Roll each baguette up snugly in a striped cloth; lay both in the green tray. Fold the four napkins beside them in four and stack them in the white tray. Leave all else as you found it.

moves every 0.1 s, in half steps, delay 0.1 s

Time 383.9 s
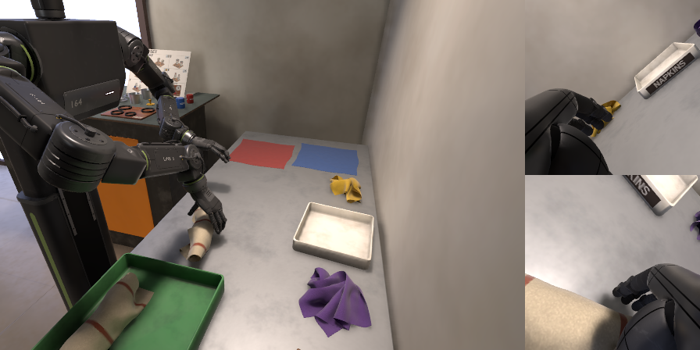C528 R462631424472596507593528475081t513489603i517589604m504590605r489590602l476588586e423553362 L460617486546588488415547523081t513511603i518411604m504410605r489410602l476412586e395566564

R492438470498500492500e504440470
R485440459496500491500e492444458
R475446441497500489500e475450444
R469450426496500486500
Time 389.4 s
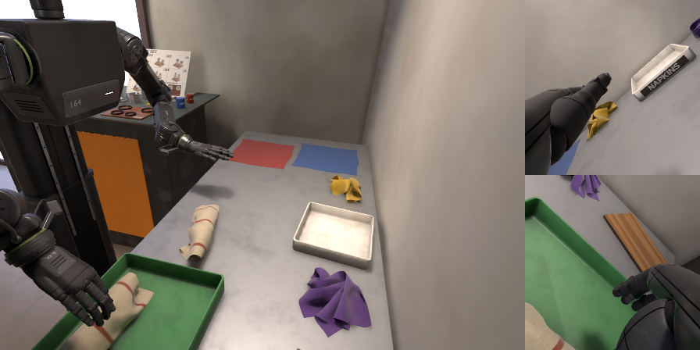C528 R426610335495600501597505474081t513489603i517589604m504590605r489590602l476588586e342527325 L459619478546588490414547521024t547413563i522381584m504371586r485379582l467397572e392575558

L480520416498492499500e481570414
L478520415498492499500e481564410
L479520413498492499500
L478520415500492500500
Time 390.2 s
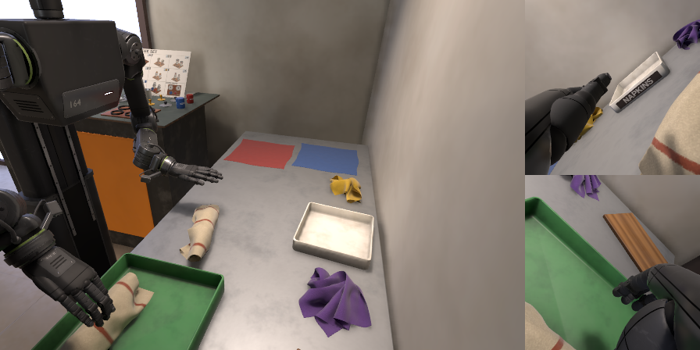C528 R426610335495600501597505474081t513489603i517589604m504590605r489590602l476588586e342527325 L452626450548587494413549512024t547413563i522381584m504371586r485379582l467397572e385595527

L478520415498494499500e470518401
L480520416498494499500e470514401
L480520416498492499500e478508403
L479522421500492500500
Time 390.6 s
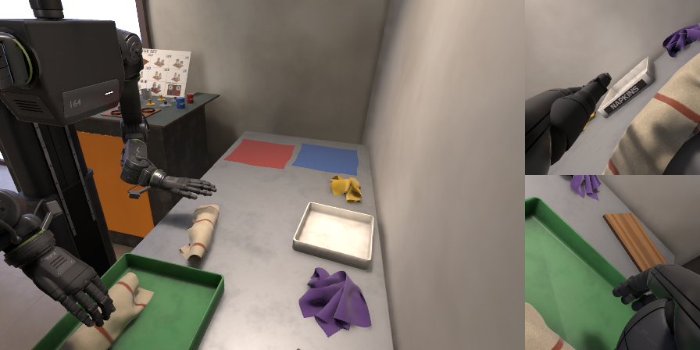C528 R426610335495600501597505474081t513489603i517589604m504590605r489590602l476588586e342526325 L449630435549587496413550508024t547413563i522381584m504371586r485379582l467397572e381599511

L483522427500494500500
L486524441498496499500
L490528457498496499500e519500456
L496532475e531502474
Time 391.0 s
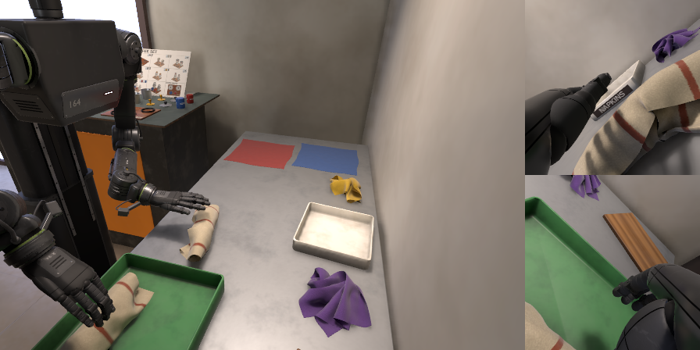C528 R426610335495600501597505474081t513489603i517589604m504590605r489590602l476588586e342526325 L446634423550587498414550504024t547413563i522381584m504371586r485379582l467397572e380599497

L500534488e531502486
L504532498
L503530499
L502524501
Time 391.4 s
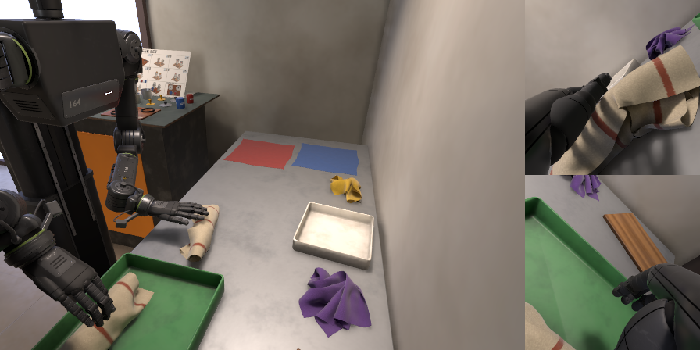C528 R426610335495600501597505474081t513489603i517589604m504590605r489590602l476588586e342526325 L446639419550586498414550503024t547413563i522381584m504371586r485379582l467397572e384599493

L500520500
L499514502
Li500497497e513502501
hold
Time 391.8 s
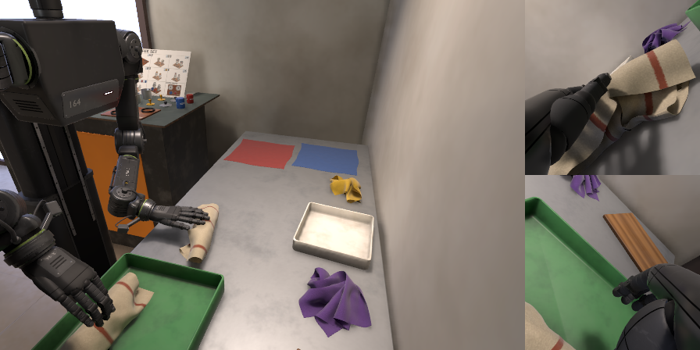C528 R426610335495600501597505474081t513489603i517589604m504590605r489590602l476588586e342526325 L447643419550586498414550503025t547413563i522380582m504371586r485379582l467397572e386599493

L501502503i500498497
Li500500499
Li500502502
hold
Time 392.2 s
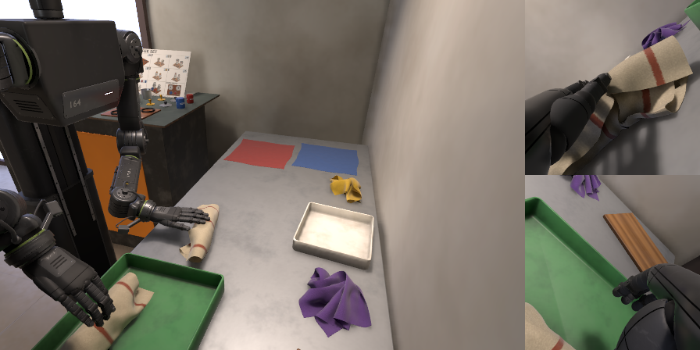C528 R426610335495600501597505474081t513489603i517589604m504590605r489590602l476588586e342527325 L447644419550586498414550503026t547413563i522377579m504371585r485378581l467397572e387600493

hold
Li500502503
hold
L500502504
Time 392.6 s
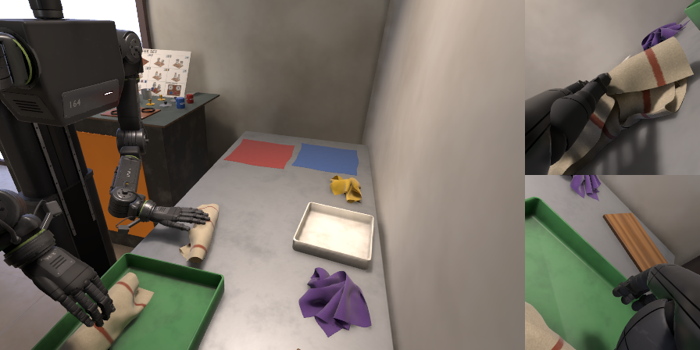C528 R426610335495600501597505474081t513489603i517589604m504590605r489590602l476588586e342527325 L447643419550586498414550503026t547413563i523378580m504371585r485378582l467397572e387600493

Li500503503
hold
L500500504i499503503
hold
Li499503504
hold
L502502504
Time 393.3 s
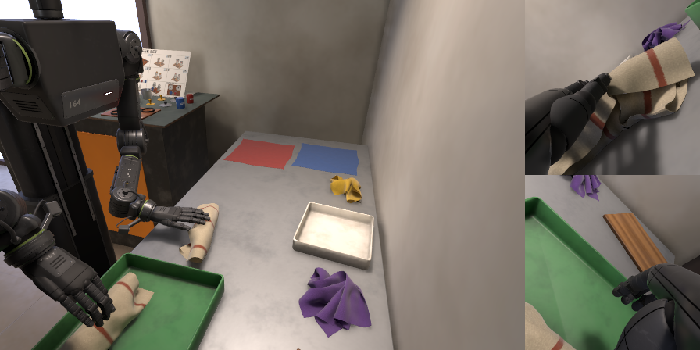C528 R426610335495600501597505474081t513489603i517589604m504590605r489590602l476588586e342527325 L447644419551586498414551503026t547413563i523379580m504371585r485379582l467397572e387600493

L508502502i498504504
L515504502501500503500
L520504502
L522504502500500504500
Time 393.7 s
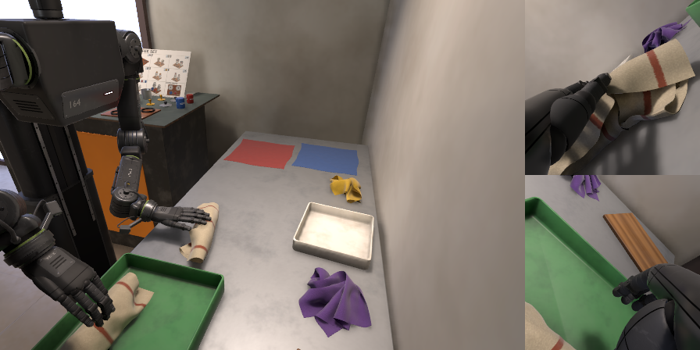C528 R426610335495600501597505474081t513489603i517589604m504590605r489590602l476588586e342527325 L448644419551586498414551503026t547413563i523379581m504371585r485379582l467397572e388600493

L525502501499500506500
L525502501i499505505
L525500501500500507500i499505506r501500501
L524500503
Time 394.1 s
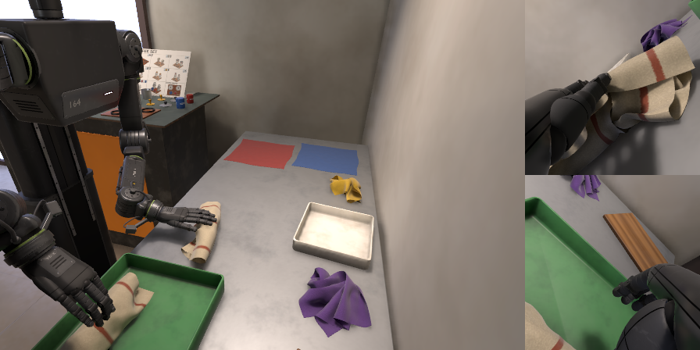C528 R426610335495600501597505474081t513489603i517589604m504590605r489590602l476588586e342527325 L452644419549587498413549503026t547413563i522379580m504371586r485378581l466397572e390600493

L525500501500500507500
L522502502i499505505
L522502502500500504500r500501500
L516500500500500504500
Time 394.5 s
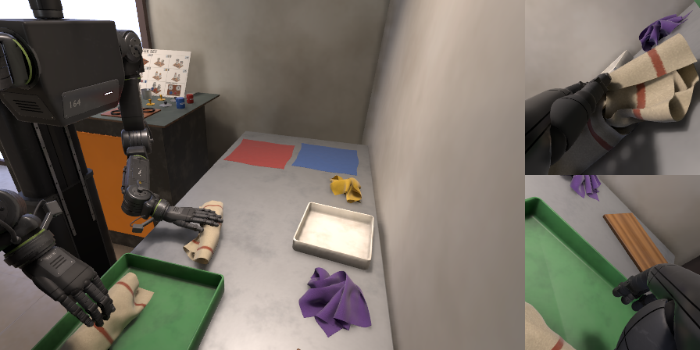C528 R426610335495600501597505474081t513489603i517589604m504590605r489590602l476588586e342527325 L456644419546589499411546503025t547413563i522380582m504371586r485378582l466396571e392600492

Li500502502
Li500501501
Li500500501
Li500499500
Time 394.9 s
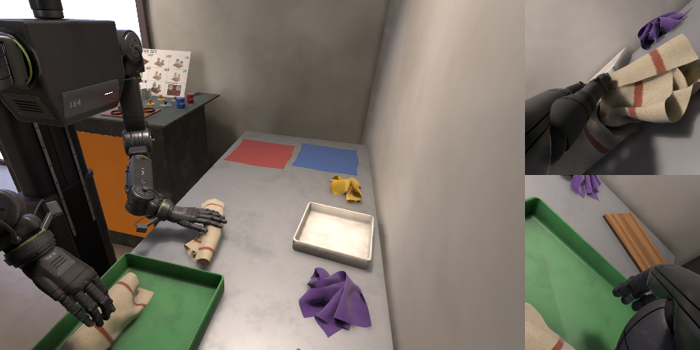C528 R426610335495600501597505474081t513489603i517589604m504590605r489590602l476588586e342527325 L458644419545589499411545504024t547413563i522382584m504371586r485379582l466396571e393599491

hold
Li500501500l500501501
Li500501501
L503502502i501500500l501501501
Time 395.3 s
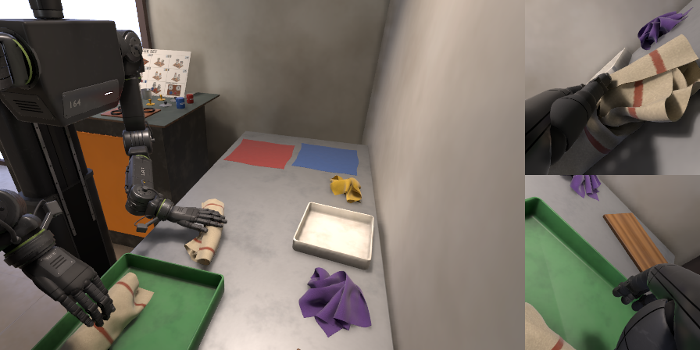C528 R426610335495600501597505474081t513489603i517589604m504590605r489590602l476588586e342527325 L458644419545590499411545503025t547413563i522380583m504371586r485379582l466396571e393599491

L510502503499500502500i501499499
L515504502500500504500
L520504502i500500499l501502502
L523502500500500504500t499500500e522498494
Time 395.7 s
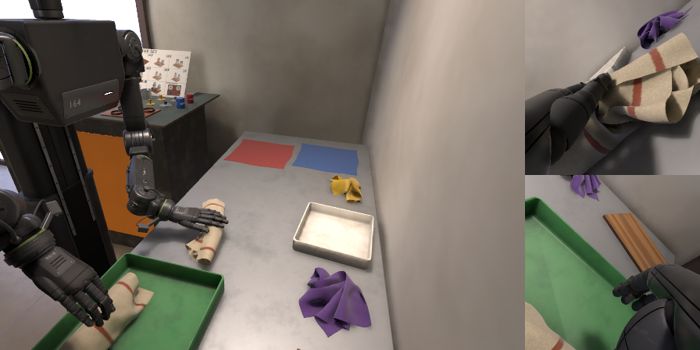C528 R426610335495600501597505474081t513489603i517589604m504590605r489590602l476588586e342527325 L459644419544590499410544503025t547413563i523380582m504371586r485379582l467396570e394599491

L523502500499500506500t499500500e527496497
L523502500499500506500e532496498
L524502503500500507500l500501502e533496499
L524502503e530496497
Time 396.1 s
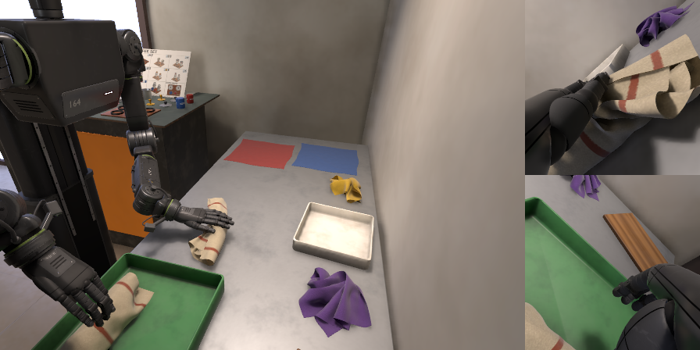C528 R426610335495600501597505474081t513489603i517589604m504590605r489590602l476588586e342526325 L463645419541591498409541503024t547412562i523380581m504371586r485379582l467397571e398599491

L524502503501500505500
L524504503500500507500t500500502
L524504503
L522504502500498507500
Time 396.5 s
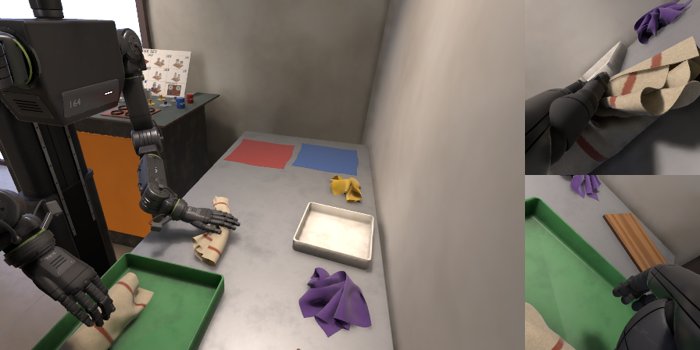C528 R426610335495600501597505474081t513489603i517589604m504590605r489590602l476588586e342526325 L467645418539592499408539504024t547412562i523380581m504371586r485379582l466397572e402598490

L520506502t496499502
L514506504500500504500t493499503
L509504505t498501503
L504504505t499501503l500501500
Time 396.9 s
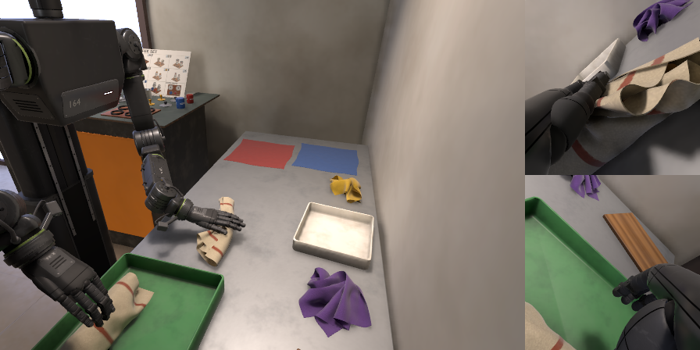C528 R426610335495600501597505474081t513489603i517589604m504590605r489590602l476588586e342526325 L470645418536593499407536503024t546412561i523380581m504371586r485379582l467397573e404598489

Lt501502502
Ll500500499
Lt500501502
Lt501501502
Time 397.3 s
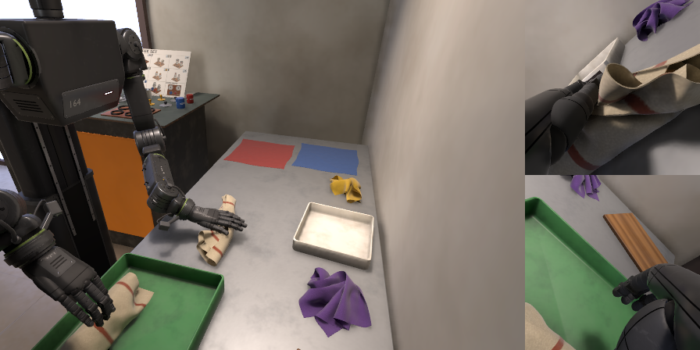C528 R426610335495600501597505474081t513489603i517589604m504590605r489590602l476588586e342526325 L471645418536593498407536503025t548413562i523380581m504371586r485379582l467398572e404598489

Lt499500502l500499500
L500504504t500501501
L505506503501498503500
L512508503501498505500t500501502
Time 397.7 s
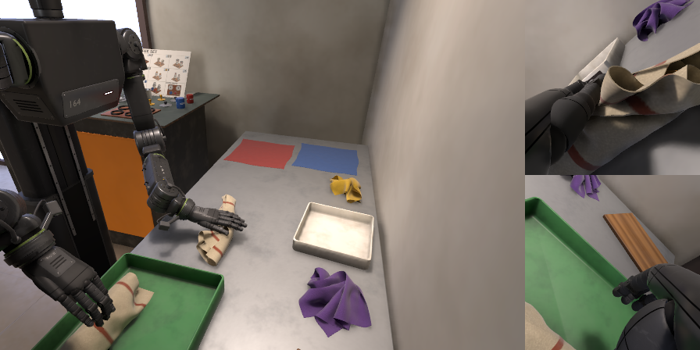C528 R426610335495600501597505474081t513489603i517589604m504590605r489590602l476588586e342526325 L471645418536593498407536503025t547413563i523380581m504371586r485379582l467396571e404598489

L520508502501500505500t499501501
L522510502500500507500l500502502
L524510503502500508500t499501501e526494495
L525508501500500507500t502501501l499500500e533492496
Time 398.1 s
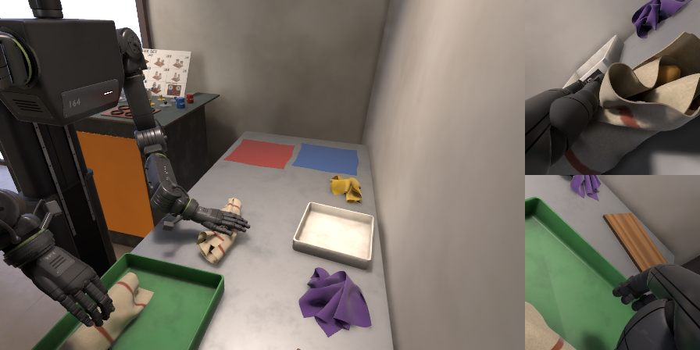C528 R425610335495600501597505474081t513489603i517589604m504590605r489590602l476588586e342526325 L474646418533594498406533503025t546413562i523380581m504371586r485379582l467397572e406597488

L526510504502500508500i500499500l500499499e534492497
L527512505502500508500t499501502e534490494
L527510505502500508500t499501502
L526512506502500508500t498501503
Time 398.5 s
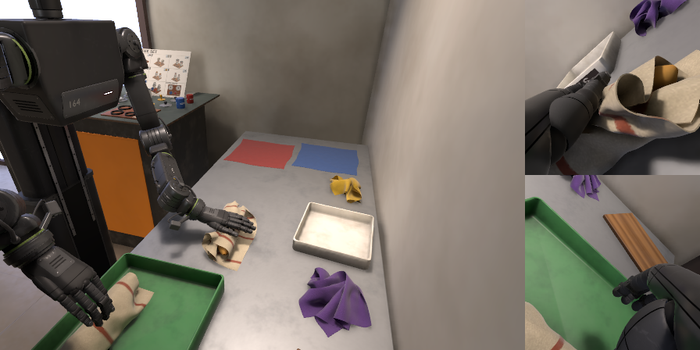C528 R425610335495600501597505474081t513489603i517589604m504590605r489590602l476588586e342526325 L478646418530595498405530503025t548413561i523379581m504371586r485379582l466397572e411596488

L525512505504500509500i500499499
L526512504t501502503
L521512503503500506500t499501502
L519514504t500501501
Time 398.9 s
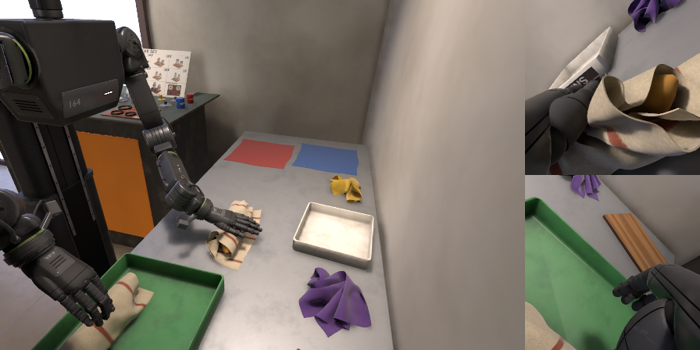C528 R425610335495600501597505474081t513489603i517589604m504590605r489590602l476588586e342526325 L482646418526597498404526503026t547413563i523378580m504371586r485379582l467397572e415595487

L511514504502498504500t500500501
Lt502501501
Lt499499500
L501510505502500501500
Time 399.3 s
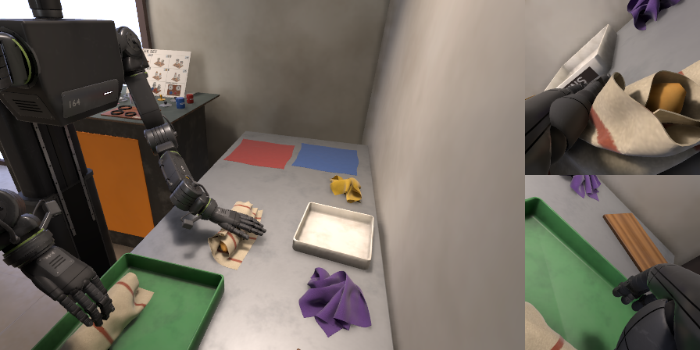C528 R425610335495600501597505474081t513489603i517589604m504590605r489590602l476588586e342526325 L484647418524597498403524503027t548414564i523378580m504371586r485379582l467397572e416594485

Lt498499499
Lt499499499
Lt499499500
hold
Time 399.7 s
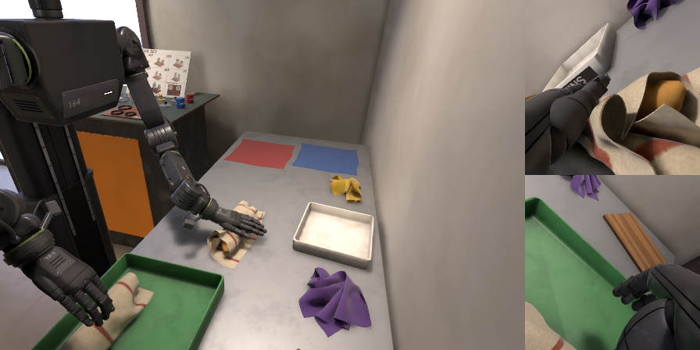C528 R425609335495600501597505474081t513489603i517589604m504590605r489590602l476588586e342526325 L484647418523597498403523503026t546413563i523378580m504371586r485379582l467397572e416594485

Lt499500500
L497512505t498499500
Lt500500501
hold
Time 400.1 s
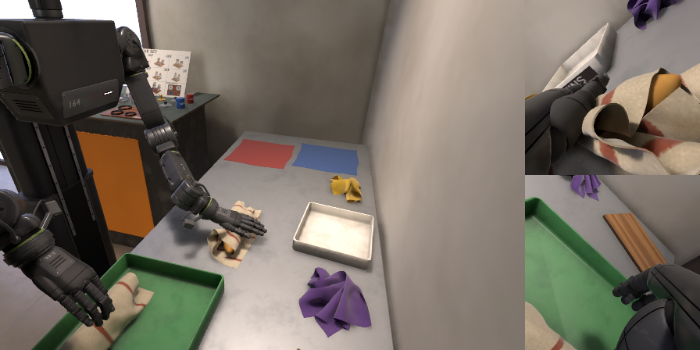C528 R425610335495600501597505474081t513489603i517589604m504590605r489590602l476588586e342526325 L484647418523597498403523503025t546412562i523378580m504371586r485379582l467397572e416594485

L500510504
L499508506
L499502506
L498492508t500501500
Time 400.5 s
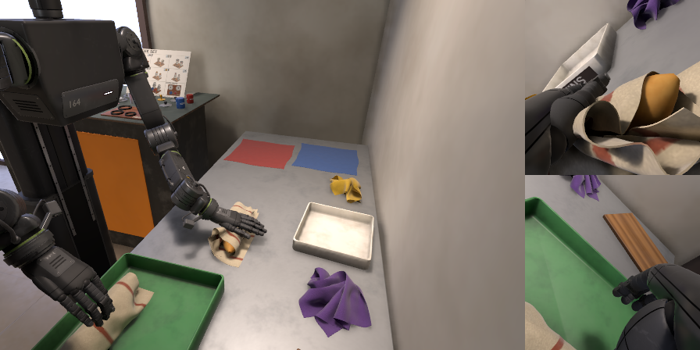C528 R425610335495600501597505474081t513489603i517589604m504590605r489590602l476588586e342526325 L484646417523597498403523503025t546413563i523378580m504371586r485379582l467397572e416594485

L500482504
L499470502t501500500
L498460503t501500500
L495454509501502498500
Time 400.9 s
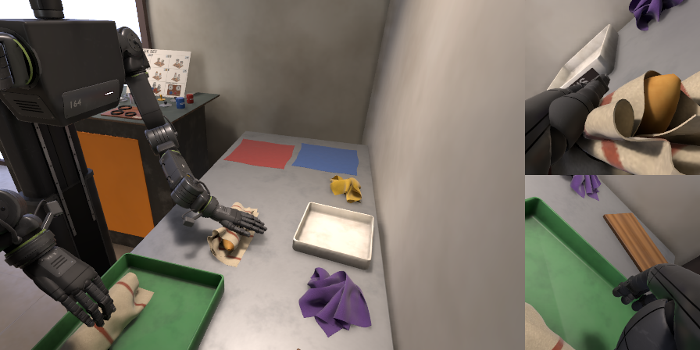C528 R426610335495600501597506474081t513489603i517589604m504590605r489590602l476588586e342527325 L484644418523597499403523503026t546413563i523378580m504371586r485379582l467397572e416594486

L492454518499502497500
L487454530500506496500
L484456544500508493500e493508559
L480458558499510490500e491510578
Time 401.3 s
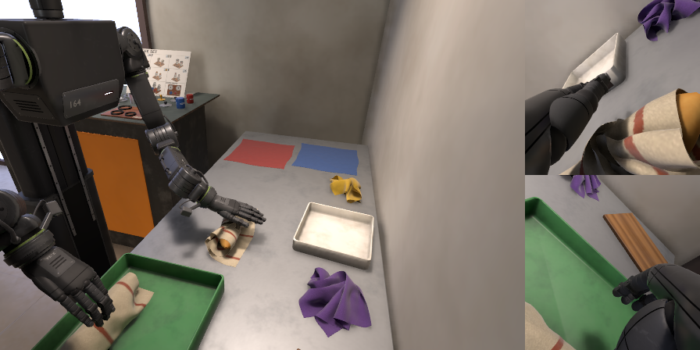C528 R426610335495600501597505474081t513489603i517589604m504590605r489590602l476588586e342526325 L483637420524597499403524505026t546413563i523378580m504371586r485379582l467397572e415595490

L475460569498512487500
L470462578498514487500
L468462581498516487500
L466464585498516487500
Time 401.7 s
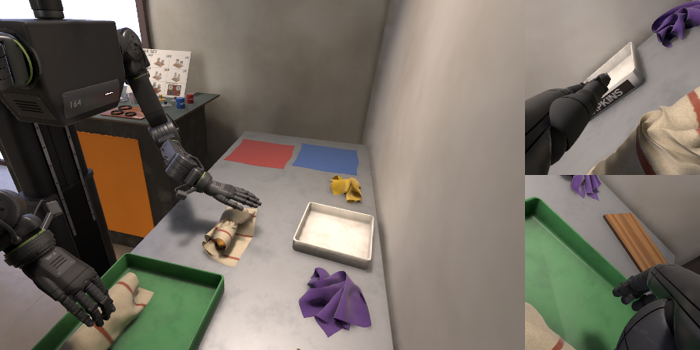C528 R426610335495600501597506474081t513489603i517589604m504590605r489590602l476588586e342527325 L480630430530595496405531511026t546413563i523378580m504371586r485379582l467397572e413597505

L468464586498516487500
L469464588498516487500
L471466592498516487500e482460617
L473470598499516490500e485448624
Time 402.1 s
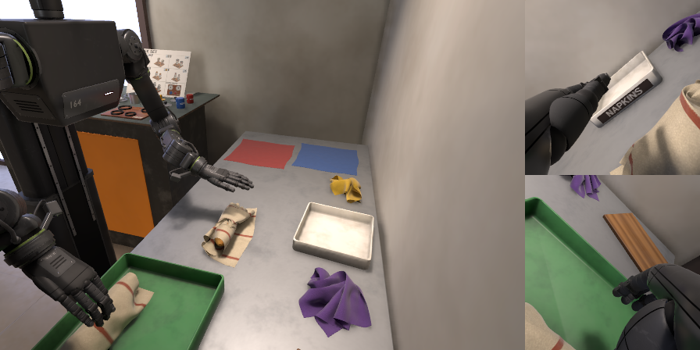C528 R426610335495600501597505474081t513489603i517589604m504590605r489590602l476588586e342527325 L475623444537593492409538519026t546413563i523378580m504371586r485379582l467397572e408594523

L472474602500516493500
L474476608499518497500
L474478610499518497500
L475482613500518500500
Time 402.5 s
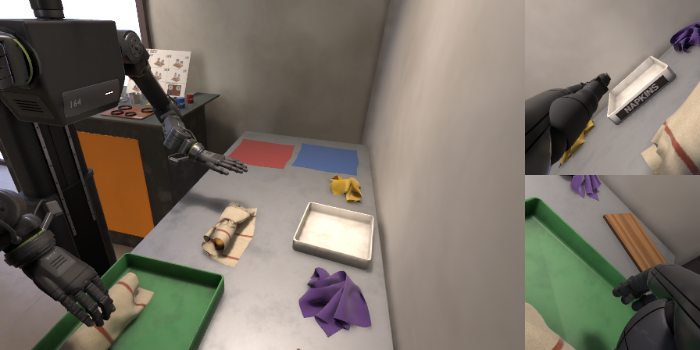C528 R426610335495600501597505474081t513489603i517589604m504590605r489590602l476588586e342526325 L471619460540591488413542527026t546413563i523378580m504371586r485379582l467397572e406585544

L477484605500516500500
L479486590500514500500e499394585
L483488571500510500500
L488492551500508500500
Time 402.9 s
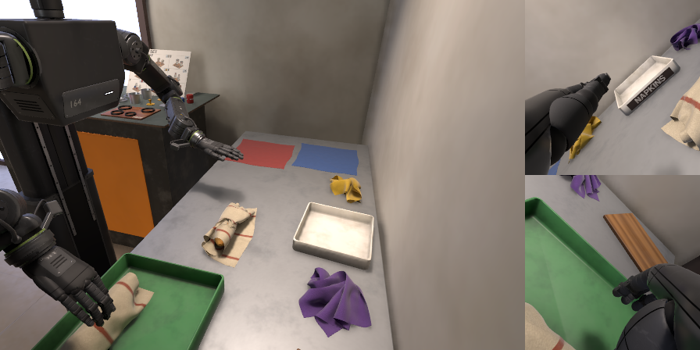C528 R426610335495600501597505474081t513489603i517589604m504590605r489590602l476588586e342526325 L467616478539590483417543535026t546413563i523378580m504371586r485379582l467397572e404567562

L492494533
hold
hold
L498500503
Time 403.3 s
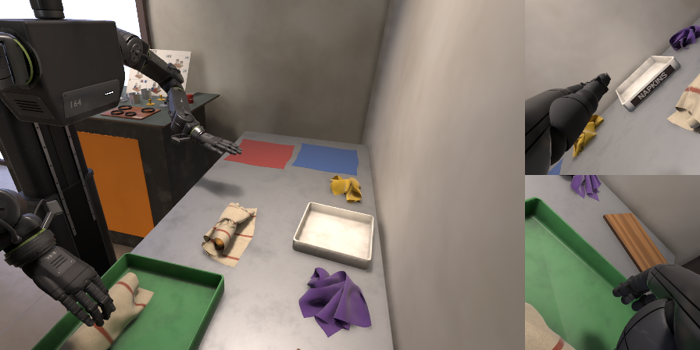C528 R426610335495600501597505474081t513489603i517589604m504590605r489590602l476588586e342527325 L466615485538590482418543538026t546413563i523378580m504371586r485379582l467397572e404558568

hold
hold
L500502493
L502504485502498501500
L505508468501496503500
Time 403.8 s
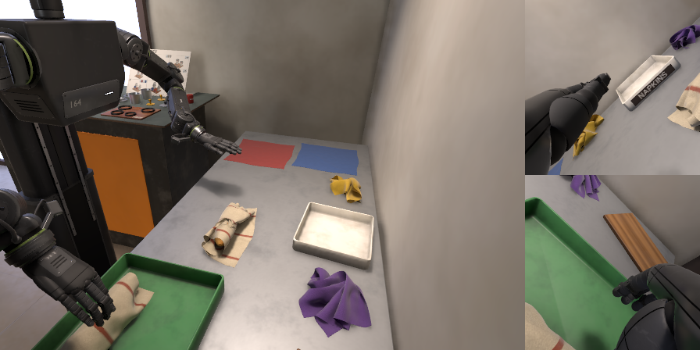C528 R426610335495600501597505474081t513489603i517589604m504590605r489590602l476588586e342527325 L466615485538591482418542538026t546413563i523378580m504371586r485379582l467397572e404558568

L509512454502494504500
L513514435502492504500
L515518423501492505500
L515520416501490505500
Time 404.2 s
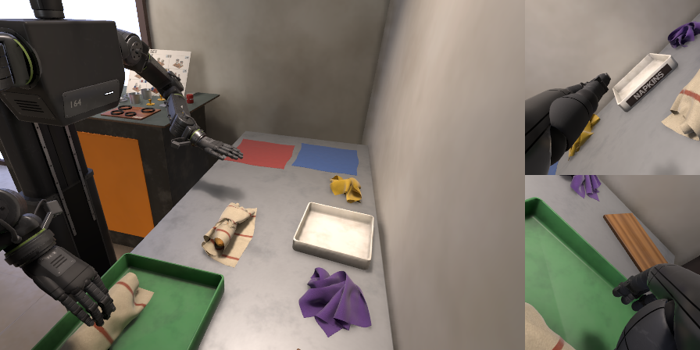C528 R426610335495600501597505474081t513489603i517589604m504590605r489590602l476588586e342527325 L467617478537591484416541536026t546413563i523378580m504371586r485379582l467397572e404567562

L514520413501490505500e520580412
L515520411501490505500
L515520411501490505500
L514520413500490507500
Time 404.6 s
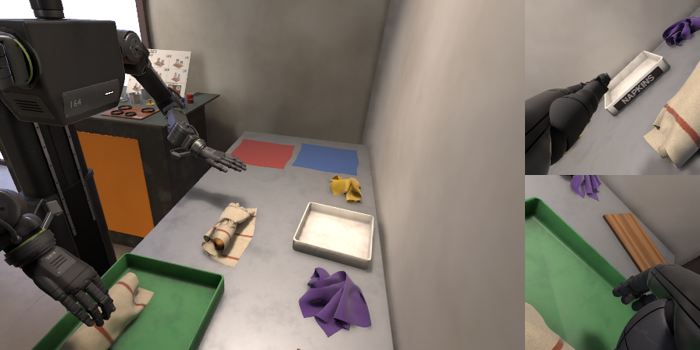C528 R426610335495600501597505474081t513489603i517589604m504590605r489590602l476588586e342526325 L470621464535593488413537531026t546413563i523378580m504371586r485379582l467397572e407581547

L516520414500492507500
L516520414501492505500
L516520414501490505500
L515520416501490505500e520530398
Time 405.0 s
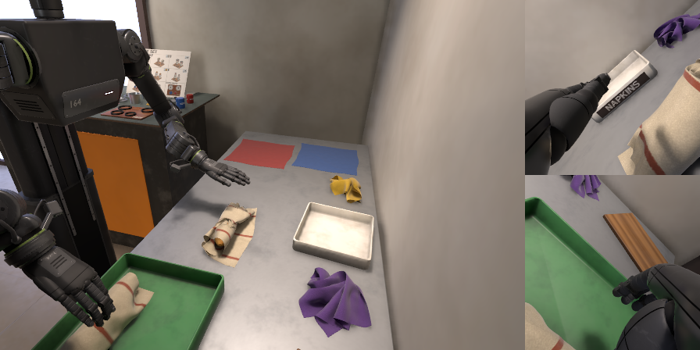C528 R426610335495600501597505474081t513489603i517589604m504590605r489590602l476588586e342526325 L473625449532594490410533527026t546413563i523378580m504371586r485379582l467397572e410591531

L514522418501490505500e522522404
L513524426501492505500e519514413
L512528437
L509534454501496503500
